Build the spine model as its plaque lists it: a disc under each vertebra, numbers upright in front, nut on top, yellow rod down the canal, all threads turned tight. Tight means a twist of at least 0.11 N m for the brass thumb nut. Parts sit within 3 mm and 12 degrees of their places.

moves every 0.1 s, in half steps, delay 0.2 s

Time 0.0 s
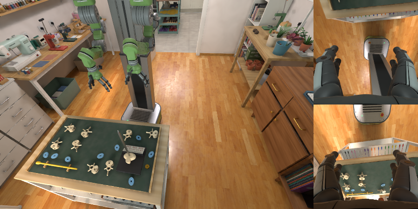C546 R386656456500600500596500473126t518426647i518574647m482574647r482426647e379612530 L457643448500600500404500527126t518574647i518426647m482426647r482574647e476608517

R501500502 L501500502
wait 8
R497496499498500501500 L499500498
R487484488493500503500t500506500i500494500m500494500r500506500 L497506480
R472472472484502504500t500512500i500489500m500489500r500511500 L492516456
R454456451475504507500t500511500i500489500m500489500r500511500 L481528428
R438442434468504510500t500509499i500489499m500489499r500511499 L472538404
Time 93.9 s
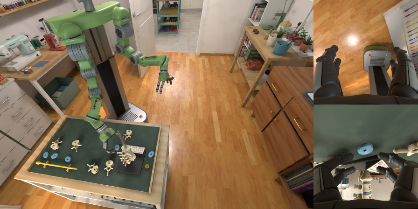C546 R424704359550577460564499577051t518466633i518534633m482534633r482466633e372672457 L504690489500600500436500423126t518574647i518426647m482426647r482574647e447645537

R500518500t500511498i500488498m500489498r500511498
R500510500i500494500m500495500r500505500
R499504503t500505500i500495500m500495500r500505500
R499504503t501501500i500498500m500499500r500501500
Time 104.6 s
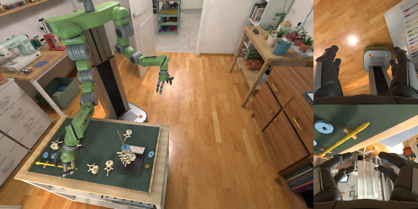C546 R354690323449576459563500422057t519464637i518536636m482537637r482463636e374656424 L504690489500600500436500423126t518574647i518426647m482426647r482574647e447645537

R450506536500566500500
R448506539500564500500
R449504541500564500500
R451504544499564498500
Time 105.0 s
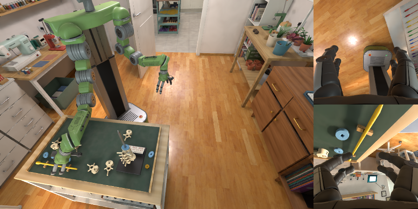C546 R342692331436576488518500402057t519464637i518536636m482537637r482463636e374649415 L504690489500600500436500423126t518574647i518426647m482426647r482574647e447645537

R450504549499564498500
R450506553500566500500
R450504555500566500500
R452502559499564498500
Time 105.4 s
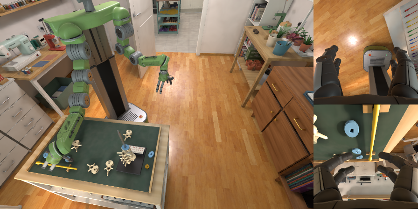C546 R331694342438576520470500405057t519464637i518536636m482537637r482463636e368640407 L504690489500600500436500423126t518574647i518426647m482426647r482574647e447645537

R451504563499564498500
R451506568500562500500
R449506573500562500500
R450506572500558500500
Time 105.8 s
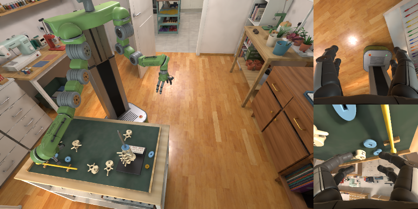C546 R321695356454576546429500429057t519464637i518536636m482537637r482463636e358632403 L504690489500600500436500423126t518574647i518426647m482426647r482574647e447645537

R458504563498548501500
R470508552498536501500
R483516534500520500500
R491516516500510500500
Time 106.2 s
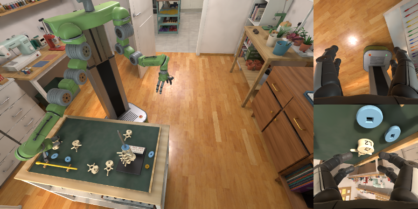C546 R312697370474577559409500459057t519464637i518536636m482537637r482463636e348628405 L504690489500600500436500423126t518574647i518426647m482426647r482574647e447645537

hold
R501500502500500500500
hold
hold
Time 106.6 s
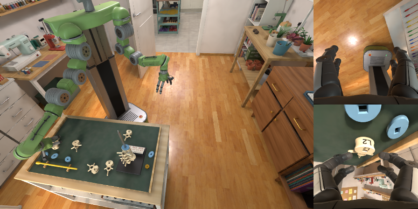C546 R311700371476576560407500464057t519464637i518536636m482537637r482463636e346628405 L504690488500600500436500423126t518574647i518426647m482426647r482574647e447645537

hold
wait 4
R501496502
hold
hold
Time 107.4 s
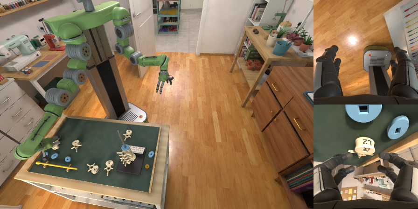C546 R311700371476576560407500463057t519464637i518536636m482537637r482463636e347628405 L504690489500600500436500423126t518574647i518426647m482426647r482574647e447645537

hold
R501516504t499504495i500495494m500495494r500505494
R501532504t499511494i500489494m500489494r500511494
R499528503t500510495i500493497m500493497r500507497
R499516503t500500501i500499501m500499501r500501501e501522502 Le502498499
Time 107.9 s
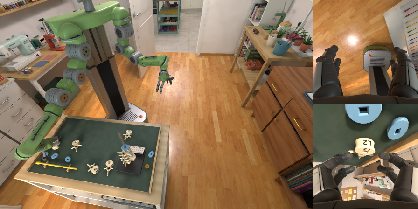C546 R312702372476576560407500463051t518466634i518534634m482534634r482466634e346629404 L504690489500600500436500423126t518574647i518426647m482426647r482574647e447645537

R501508504t500499501i500497500m500498500r500502500
hold
Rt500502498i500495497m500496497r500504497
Rt500505496i500494496m500494496r500506496
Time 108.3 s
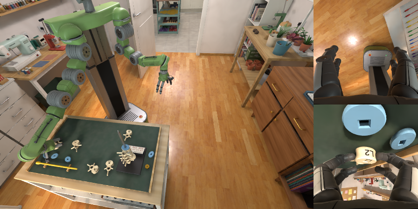C546 R312706372476576560407500463043t518470633i518529632m482529632r482471632e346632404 L504690489500600500436500423126t518574647i518426647m482426647r482574647e447645537

hold
Rt500507498i500493498m500494498r500506498
R499494503
R500482500500498500500t500505499m500498500
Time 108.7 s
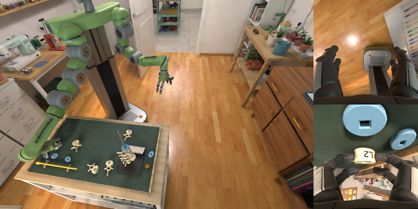C546 R312706372476576560407500463038t518472630i518527630m482522628r482478628e347632404 L504690489500600500436500423126t518574647i518426647m482426647r482574647e447645537

R503470497500494500500
R511470483500484500500i500492497
R518474468500472500500
R529468453500458500500i500493498r500499501
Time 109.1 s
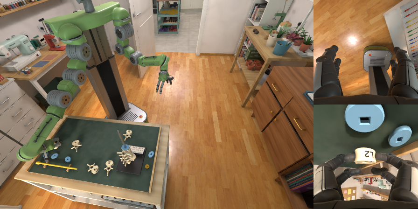C546 R312702370474576559408500460038t518473631i518527631m482520628r482480628e348631404 L504690489500600500436500423126t518574647i518426647m482426647r482574647e447645537

R539460445500446500500t500503499i500494498m500501501r500498501
R547454444500440500500t500502499i500495498m500502501r500497501
R550448447500440500500i500496498m500503501r500497501
R554446452500442500500t500502500i500496499
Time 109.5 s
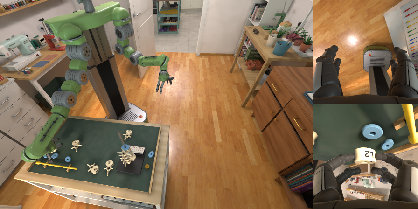C546 R319695358456576547428500431038t518473631i518527631m482520629r482479629e358634405 L504690488500600500436500423126t518574647i518426647m482426647r482574647e447645537

R558444455500442500500
R562442459500442500500t500503499i500494498m500499500r500501500
R567440462500442500500t500504499
R568438466500442500500i500493497m500498499r500502499
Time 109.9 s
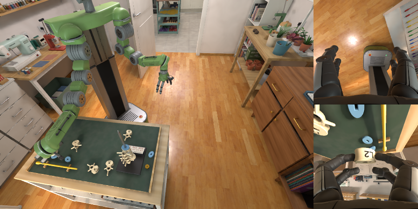C546 R330683346440576523465500406039t518472631i518527631m482523629r482477629e369640410 L504690489500600500436500423126t518574647i518426647m482426647r482574647e447645537

R570436469500442500500t500506498i500491497m500497499r500504499
R575434473500444500500
R577432477500444500500
R578432481500444500500
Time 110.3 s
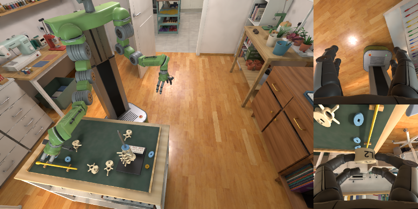C546 R346670338436577495509500400037t518473631i518526630m482521629r482480629e376642415 L504690489500600500436500423126t518574647i518426647m482426647r482574647e447645537

R582432484500446500500t500505499i500493498m500501501r500499501
R585430487502448499500t500504499i500494498m500502501r500497501
R588430490502446499500i500495499
R590428494500446500500t500503499m500502501r500497501
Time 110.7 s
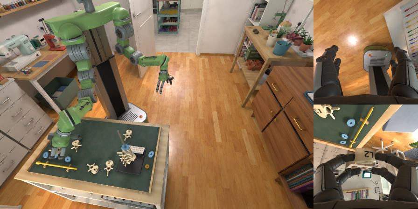C546 R364655332444577469548500412037t518473631i518527631m482520629r482481629e383642418 L504690489500600500436500423126t518574647i518426647m482426647r482574647e447645537

R591430497500448500500i500496499m500502501
R594430501499450498500m500502501r500498501
R596430504499450498500
R597432508500450500500i500496499m500502500r500498500
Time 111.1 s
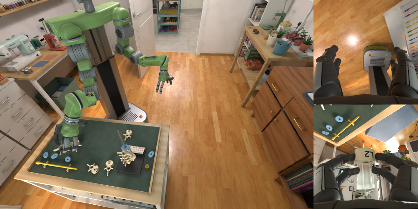C546 R385640330460577450579501439038t518473631i518527631m482522630r482478630e389637419 L504690489500600500436500423126t518574647i518426647m482426647r482574647e447645537

R600434509500450500500m500501500r500499500
R603438512499452498500i500495498m500499499r500501499
R606442515499452498500t501504499i500492497m500497499r500503499
R610448518499452498500t501505498i500491496m500496498r500504498
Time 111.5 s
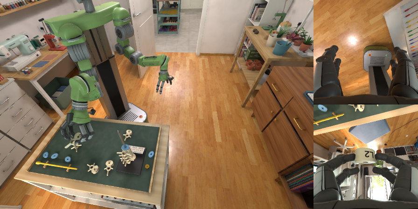C546 R408626331482577439596501472038t518473631i518527631m482524630r482477630e395630419 L504690489500600500436500423126t518574647i518426647m482426647r482574647e447645537

R612458519502454499500i500490497m500496499r500504499
R611476516500456500500t500506498i500492497
R603492512499460498500m500499500r500501500
R578502509499468498500t500505499i500493498m500501501r500499501
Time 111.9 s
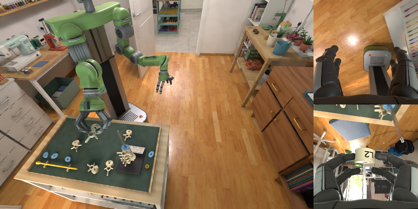C546 R433616334504577437600501507037t519473631i518526631m482520629r482480629e403623419 L504690489500600500436500423126t518574647i518426647m482426647r482574647e447645537

R550504502499480498500t500504499i500494498m500502501r500498501
R522504500499490498500t500503499i500495498m500503501r500497501
Rm500503501r500497501
Ri500496499
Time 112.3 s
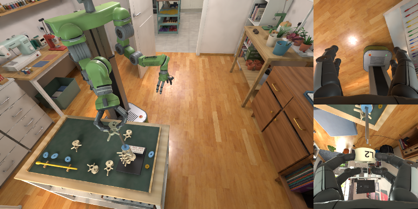C546 R449616335517577438596501527037t519473632i518527631m482520629r482480629e406622419 L504690489500600500436500423126t518574647i518426647m482426647r482574647e446645537

R499498503m500502501r500498501
Rt500503499
R499498503i500496499
hold
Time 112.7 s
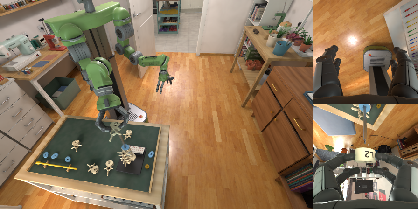C546 R449616335518577438596500528038t519473631i518527631m482523630r482477630e406622419 L504690489500600500436500423126t518574647i518426647m482426647r482574647e446645537

Ri500494498m500499499r500501499
Rt500504499m500498499r500502499
Ri500493498
Ri500492497m500498499r500502499
R499502503495498498500i501493497
R498506505488496496500
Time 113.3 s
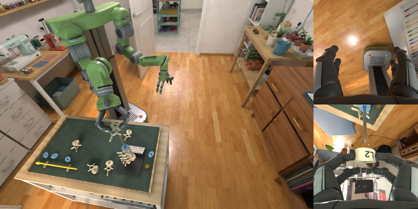C546 R449616335518577438596500528038t519473632i518527631m482521630r482479629e406622419 L504690489500600500436500423126t518574647i518426647m482426647r482574647e447645537

R496506506483494496500i501494498
R497508508483494496500i501494498m500501500r500499500
R496514506486494497500m500501501r500499501
R498518505489496498500t500503499i501495499m500502501r500498501
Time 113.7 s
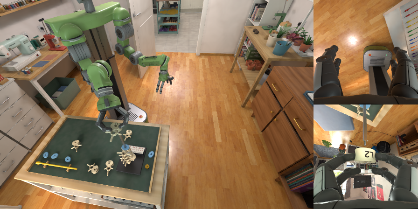C546 R449618336523569432595500532038t519473632i518527631m482521629r482479629e404631422 L504690489500600500436500423126t518574647i518426647m482426647r482574647e447645537

R497524503493498498500i501495499
R499530503i501496498
R499536503i501496498
R499540503i501495498
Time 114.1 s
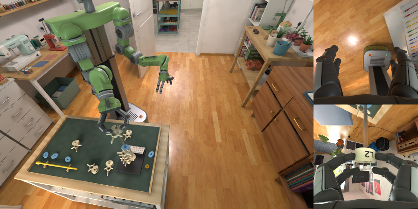C546 R449624336525565428594501534038t519473632i518527631m482522630r482478630e402638425 L504690489500600500436500423126t518574647i518426647m482426647r482574647e447645537

R499554503i501495498
R499566503t499503498i501494498m500499499r500501499
R499572503t499504498i501493497
R499576503i501492497m500498499r500502499
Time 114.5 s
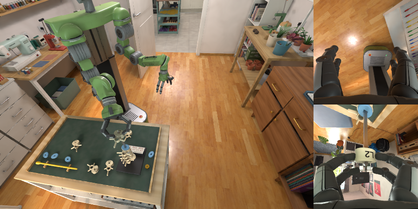C546 R449636336525565428594501534038t519473632i518527631m482522630r482478630e399645429 L504690489500600500436500423126t518574647i518426647m482426647r482574647e447645537

R499576503i501491498
R497574503t500505499i501491498m500498500r500502500
R497562503i501492498
R497546503i501493497
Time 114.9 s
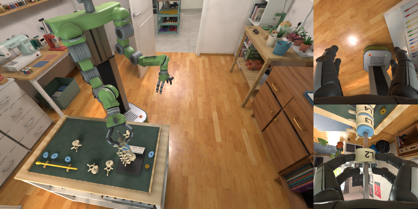C546 R449653336525565428594501534037t518473631i518527631m482521629r482479629e395653434 L504690489500600500436500423126t518574647i518426647m482426647r482574647e447645537

R499524503t501503499i501494498m500501501r500499501
R499506503i501495498m500502501r500498501
Ri501495498m500503501r500497501
Ri501496498
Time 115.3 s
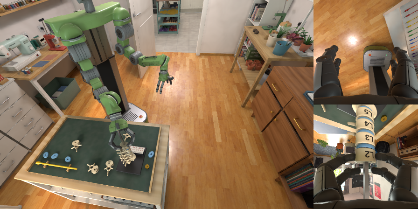C546 R449659336525565428594501534038t519473632i518527631m482521630r482480630e394656436 L504690489500600500436500423126t518574647i518426647m482426647r482574647e447645537

hold
Rt500502498m500502500r500498500
Rm500501500
R497496503r500499500
Rt500504499i501492497m500497499r500503499
Rt499505498i501490496m500495498r500505498
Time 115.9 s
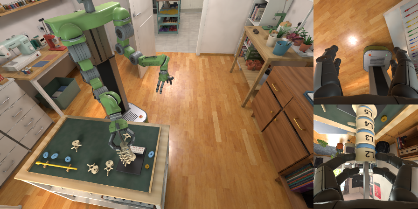C546 R449659336525565428594501534038t519473631i518528631m482524630r482476630e394656436 L504690489500600500436500423126t518574647i518426647m482426647r482574647e447645537

Ri501489496r500505498
Ri501491497r500503499
R499496503500496500500i501492497m500500501r500501500
R499496503500490500500t501504499i501493498m500501501r500499501
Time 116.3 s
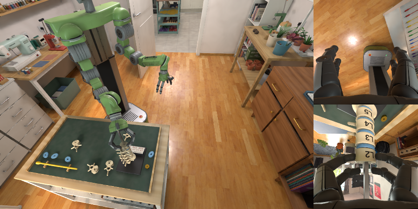C546 R449659336525565428594501534037t518474631i518527631m482519628r482481628e394656436 L504690489500600500436500423126t518574647i518426647m482426647r482574647e447645537

R497496503500490500500t501503499i501494498m500502501r500498501
Ri501495498m500503500r500497501
Rt500502499i501495498m500503501r500497501
Ri501495498r500497501
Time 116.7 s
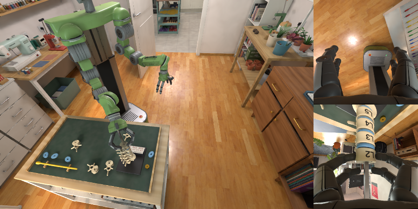C546 R449659336529565430592501539038t519474631i518528632m482521629r482479629e393656436 L504690489500600500436500423126t518574647i518426647m482426647r482574647e447645537

Rm500502501
Rt500501500i500498499m500501500r500499500
R500500504t501500500i500499500m500499499r500501499
R500502504t500499500i500501500m500500499r500500499
Rt500498500i500502500m500501500r500499500
Rt500498500i500503500m500503500r500498500
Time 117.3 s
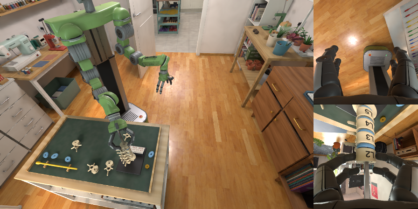C546 R449659336529565430592501539039t519473632i518528632m482523630r482477629e393656436 L504690489500600500436500423126t518574647i518426647m482426647r482574647e447645537

Rt500497499i500503499m500503500r500497500
Rt500494501i500506504m500509502r500491502
Ri500504502r500491503
Rt500497501i500501500m500507502
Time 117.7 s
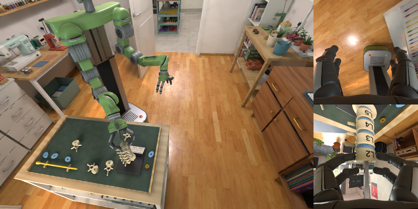C546 R449659336529565430592501539045t519470631i518531631m482525629r482475629e393656436 L504690489500600500436500423126t518574647i518426647m482426647r482574647e447645537

R500498500
hold
Rt499501500
R499498503
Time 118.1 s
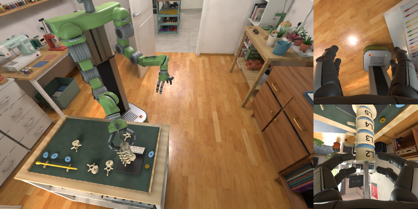C546 R449660336529565430592501539051t519466632i518533632m482533632r482467632e393656436 L504690489500600500436500423126t518574647i518426647m482426647r482574647e447645537

hold
R498498505
R491496523
R483494541
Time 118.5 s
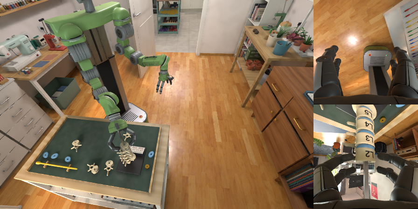C546 R449660336529565430592501539050t518467632i518533632m482533632r482467632e393656436 L504690489500600500436500423126t518574647i518426647m482426647r482574647e447645537

R478494553
R471494558
R453500550502508499500
R433508536503518501500
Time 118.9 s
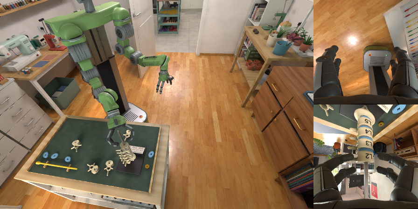C546 R445659345529565430592501539050t518467632i518533632m482533632r482467632e389660444 L504690489500600500436500423126t518574647i518426647m482426647r482574647e447645537

R405516521503528501500
R384522510504536500500
R374528501507542502500e467516521
R372528495507542502500e473514513
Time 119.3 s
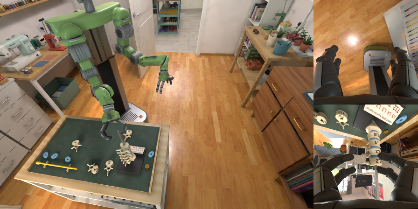C546 R428661352518566427597500524050t518467632i518533632m482533632r482467632e381664452 L504690489500600500436500423126t518574647i518426647m482426647r482574647e447645537

R373528493505542502500e474510510
R375530492504544500500e478508510
R374532490504544500500e481506505
R372534491504542500500e481506501
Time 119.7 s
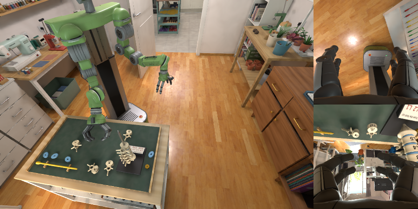C546 R400668351495570428600500494050t518467632i518533632m482533632r482467632e375667455 L504690489500600500436500423126t518574647i518426647m482426647r482574647e447645537

R375536492504540500500e482504498
R375538492504540500500e485504493
R378540493504540499500e483506489 Le502498499
R376542494504540499500
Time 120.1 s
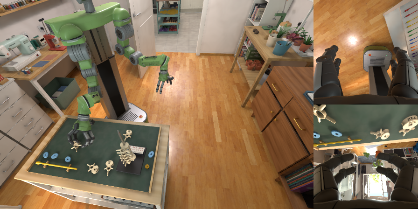C546 R372676349474572436593501464050t518467632i518533632m482533632r482467632e371668455 L504690489500600500436500423126t518574647i518426647m482426647r482574647e447645537

R376546496504538499500
R379548497504536499500
R380552499503536497500
R384554499501534497500
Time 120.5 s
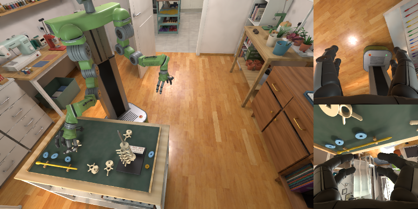C546 R341687348457575450577501436050t518467632i518533632m482533632r482467632e367668451 L504690489500600500436500423126t518574647i518426647m482426647r482574647e447645537

R396554503502530499500
R414552505502524499500
R446544504500514500500
R475534501498506501500
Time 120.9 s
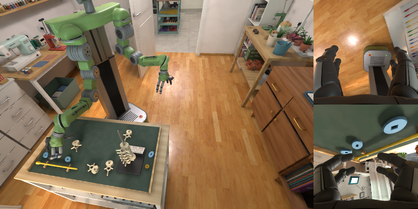C546 R318700348449577462561501420050t518467632i518533632m482533632r482467632e362668447 L504690489500600500436500423126t518574647i518426647m482426647r482574647e447645537

R492518501
hold
R501498502500500500500
hold
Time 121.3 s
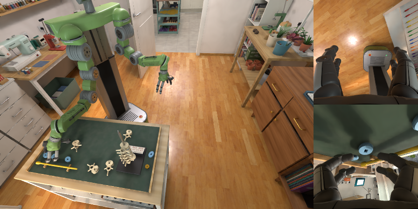C546 R315704348448577463558500419050t518467632i518533632m482533632r482467632e362669447 L504690489500600500436500423126t518574647i518426647m482426647r482574647e447645537

hold
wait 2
R501508502t500505498i500494498m500494499r500505498
R501518502t500511498i500489498m500489499r500511498
R501518502t500511499i500489499m500488499r500511499
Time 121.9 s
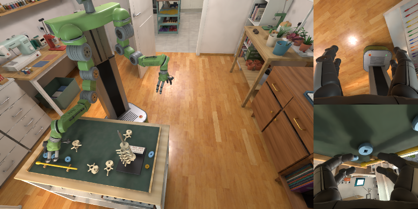C546 R315705348448577463558500419048t518468632i518532632m482532632r482468632e362669446 L504690489500600500436500423126t518574647i518426647m482426647r482574647e447645537

R501510502i500489500m500489500r500511500
Rt500504500i500495500m500495500r500505500
R498506505t500497500i500499500m500499500r500501500
Rt500500498i500497498m500498498r500502498
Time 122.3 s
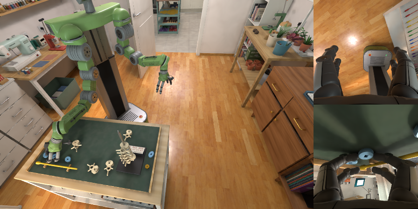C546 R316707348448577462558500419029t518478631i518523631m482520631r482480631e362669447 L504690489500600500436500423126t518574647i518426647m482426647r482574647e447645537

Ri500495498m500497498r500503498
Rt500503499i500493498m500495498r500505498
hold
Rt500503499
